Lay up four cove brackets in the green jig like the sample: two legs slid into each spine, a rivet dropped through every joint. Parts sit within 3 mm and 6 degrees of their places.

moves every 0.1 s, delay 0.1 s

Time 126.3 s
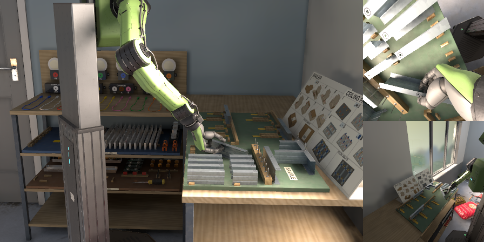C516 R537635609590526535473596499013t515532624i524561625m507560625r490541562e459547565

R493500494499499503500
R492500493499499503500
R493499493499500503500
R494499494499500503500
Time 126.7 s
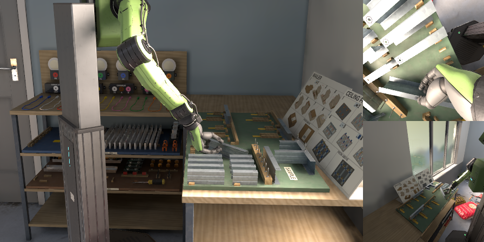C516 R534636607589530535469595498014t515532624i523562625m507561625r490540566e461543563

R496496496499499503500
R498493499499499503500
R500489500498501504500
R500486501495502506500
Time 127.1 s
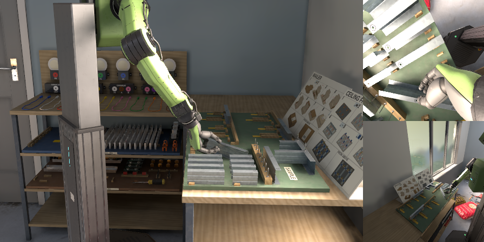C516 R532634605587534536465594496014t515532624i523562625m507561625r490540566e465538561

R500484502493503505500
R500484502492505502500
R500485502492506500500
R498486502492506499500
